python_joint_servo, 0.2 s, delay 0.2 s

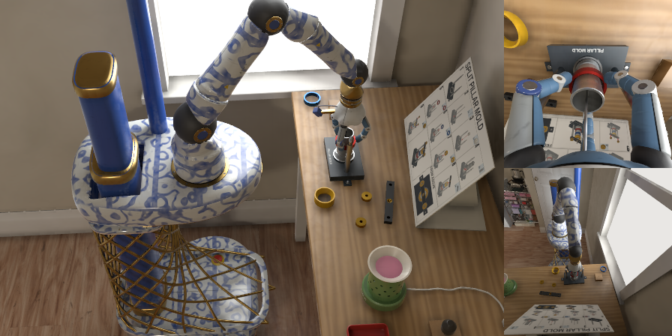R joints -22 31 -9 110 7 39 -51, 480 116 94, 0 0 -100, 49 87 0, 53, tips 0 -35 146, 30 17 146, -29 17 146. Torso joints 524. Base. Camera 179 -1242 1537, 1 66 -75, 100 -4 -2
arm.servo_j([-0.387, 0.545, -0.148, 1.921, 0.125, 0.685, -0.897])
arm.gripper.move(0.053)
arm.move_thumb(0.000, -0.035, 0.146)
arm.move_index(0.030, 0.017, 0.146)
arm.move_middle(-0.029, 0.017, 0.146)
torso.move(0.524)
base.move(0.000, 0.000, 0.000)

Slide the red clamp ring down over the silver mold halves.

arm.servo_j([-0.385, 0.549, -0.147, 1.923, 0.126, 0.679, -0.899])
arm.gripper.move(0.039)
arm.move_thumb(0.000, -0.032, 0.146)
arm.move_index(0.027, 0.015, 0.145)
arm.move_middle(-0.025, 0.015, 0.145)
